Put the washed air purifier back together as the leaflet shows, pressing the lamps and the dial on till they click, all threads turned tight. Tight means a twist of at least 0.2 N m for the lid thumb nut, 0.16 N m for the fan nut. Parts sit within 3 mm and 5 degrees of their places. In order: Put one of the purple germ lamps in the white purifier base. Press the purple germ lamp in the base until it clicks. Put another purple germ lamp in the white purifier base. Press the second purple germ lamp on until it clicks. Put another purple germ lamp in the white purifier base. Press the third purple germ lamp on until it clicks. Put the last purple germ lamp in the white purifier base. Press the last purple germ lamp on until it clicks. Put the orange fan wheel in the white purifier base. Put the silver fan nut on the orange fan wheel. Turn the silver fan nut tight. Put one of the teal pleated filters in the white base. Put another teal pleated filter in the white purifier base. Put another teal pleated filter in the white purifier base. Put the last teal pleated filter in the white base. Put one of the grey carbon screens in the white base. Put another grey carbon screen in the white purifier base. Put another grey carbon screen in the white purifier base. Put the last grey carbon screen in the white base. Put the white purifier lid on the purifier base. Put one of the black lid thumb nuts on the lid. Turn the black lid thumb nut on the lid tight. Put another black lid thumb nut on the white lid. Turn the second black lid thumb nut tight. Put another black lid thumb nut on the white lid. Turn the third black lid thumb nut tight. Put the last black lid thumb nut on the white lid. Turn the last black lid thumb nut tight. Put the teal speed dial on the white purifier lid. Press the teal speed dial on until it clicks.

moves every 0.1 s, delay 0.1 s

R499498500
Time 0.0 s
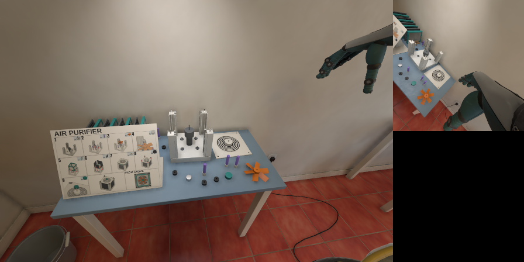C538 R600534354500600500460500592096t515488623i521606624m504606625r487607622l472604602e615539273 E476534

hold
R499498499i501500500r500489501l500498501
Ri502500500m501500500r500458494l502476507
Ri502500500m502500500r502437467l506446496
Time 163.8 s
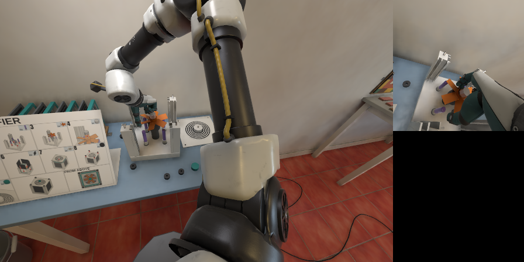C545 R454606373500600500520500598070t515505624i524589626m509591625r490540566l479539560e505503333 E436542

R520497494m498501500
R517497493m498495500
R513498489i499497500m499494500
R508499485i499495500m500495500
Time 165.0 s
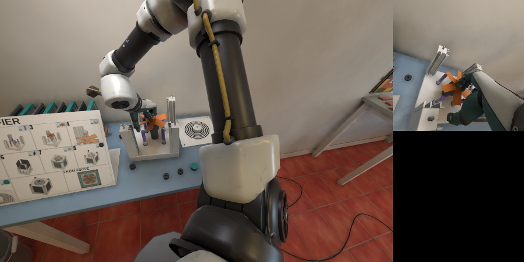C544 R453605366500600501521499598063t515505624i524585626m504580624r490540566l479539560e502500331 E436542

R499502520i500503500m502513502
R509502517m502517502
R518502512m500516501
R522499504m499509500
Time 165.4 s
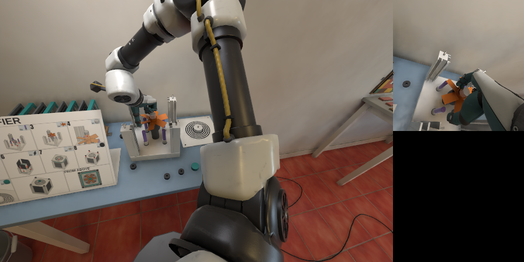C545 R454606373500600500520500598070t515505624i524589626m509592626r490540566l479539560e505503333 E436542

R514497500m498499500
Rm499494500
hold
Rm500496500
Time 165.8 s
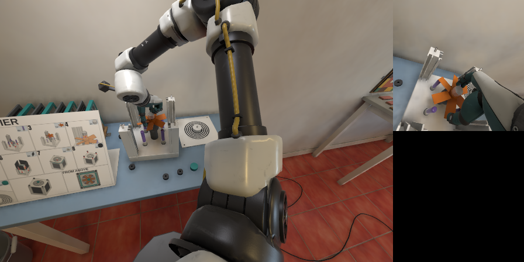C545 R458606374500600500520500598070t515505624i524589626m507592625r490540566l479539560e512505336 E436542

hold
hold
hold
R501498498
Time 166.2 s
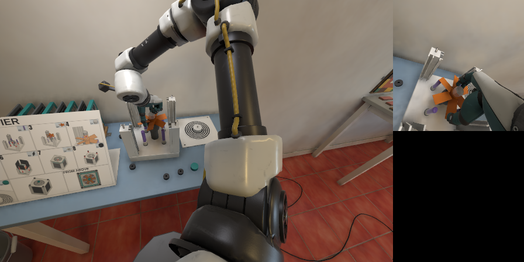C545 R458606374500600500520500598069t515505624i524589626m507589625r490540566l479539560e512505336 E436542

R501498498
R501498499
hold
hold
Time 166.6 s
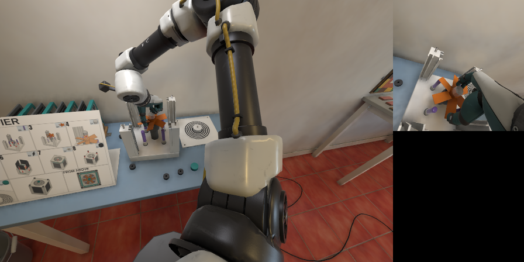C545 R458606374500600500520500598069t515505624i524589626m507589625r490540566l479539560e512505336 E436542

R501498501500496500500t500505500i500496500m500495500
R502499502500493500500
R503499503500491500500i500496500m500495500
R502499503501491500500t500504500i500496500m500495500
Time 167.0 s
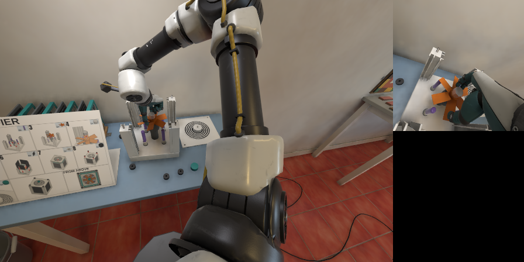C545 R459606375500600500513500599061t515509624i524585626m507585626r490540566l479539560e515507337 E436542

R501498502501491500500t500504500i500496500m500495500
R501499502500490500500t500504500i500495500m500495500
R501498502500490500500t500504500i500495500m500495500
R502499503500491500500t500504500i500495500m500495500
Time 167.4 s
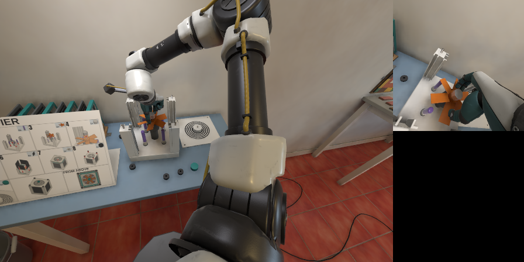C545 R459606377500600500499500600052t515513624i524580626m507579626r490540566l479539560e522510339 E436542

R501498503500491500500t500504500i500495500m500494500
R500499503500491500500t500504500i500494500m500494500
R499499503501491500500t500504500i500494500m500494500
R500499502500491500500t500504500i500494500m500494500
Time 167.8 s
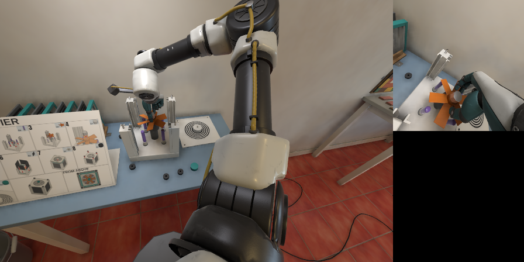C545 R459606378500600500485500599040t515518624i524573626m507572626r490540566l479539560e529515341 E436542

R500498501500491501500t500504500i500494500m500494500
R501498499500492501500t500504500i500494500m500494500
R501498498500495500500t500505500i500494500m500494500
Rt500505500i500494500m500494500
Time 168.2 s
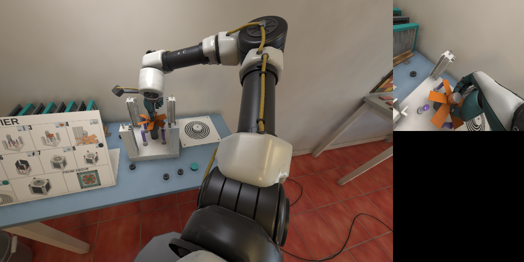C545 R459606379500600500473500596028t515522624i524566626m507564626r490540566l479539560e537523343 E436542

Rt500505500i500499500m500497500
R499499498t500505500m500500499
Rt500503500i499495499m500497499
Rt501507498i499491498m499493498r500501498l500501498
